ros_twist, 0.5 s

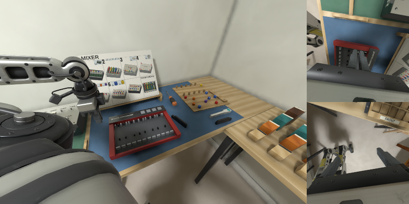R 294 -407 248, 0 0 -100, 0 -100 0, 110. L 188 417 146, 0 0 -100, 54 84 0, 8. Base. Head 40 37. Camera 107 56 458, 61 51 -61, 64 -77 0

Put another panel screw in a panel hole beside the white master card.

right_twist: {linear: {x: 0.000, y: 0.000, z: 0.000}, angular: {x: 0.00, y: 0.00, z: 0.00}}
right_gripper: {position: 0.110}
left_twist: {linear: {x: -0.102, y: 0.193, z: 0.000}, angular: {x: 0.01, y: 0.01, z: 0.81}}
left_gripper: {position: 0.000}
cmd_vel: {linear: {x: -0.001, y: 0.000}, angular: {z: 0.000}}
head: {pan: 0.00, tilt: 0.00}
